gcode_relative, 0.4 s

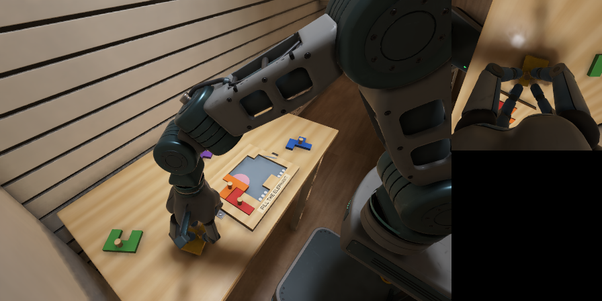R 416 379 814, 0 0 -100, 100 -10 0, 30, tips 0 -24 157, 24 0 157, 0 24 157, -24 0 157. Camera 176 522 1302, 52 -53 -67, -73 -68 -3

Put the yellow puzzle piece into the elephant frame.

G91 G1 X0.3 Y0.3 Z-9.1 A0.0 B0.0 C0.0 S30.0
